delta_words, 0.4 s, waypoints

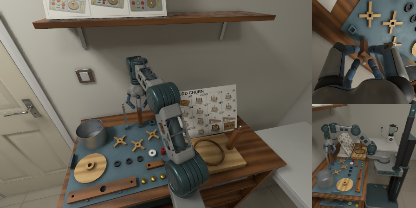R -104 522 650, 0 100 0, -98 0 -22, 41, tips 0 -30 158, 29 0 157, 0 30 157, -29 0 158. Base. Head -13 38. Camera 709, 0 62 79, 100 0 0

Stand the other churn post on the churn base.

R down 13 tipaway 0 open 1t500500500i500500500m500499500r500500500 B500500500 E501500
